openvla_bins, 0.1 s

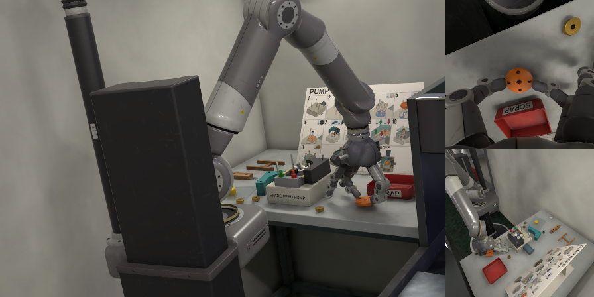R 392 138 1578, 16 96 24, -49 -14 86, 47, tips 0 -37 159, 30 115 164, 0 33 161, -30 125 157. Camera 597, -16 -96 -24

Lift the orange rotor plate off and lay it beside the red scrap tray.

128 132 129 128 128 128 53 128 128 128 128 128 128 128 128 128 128 128 128
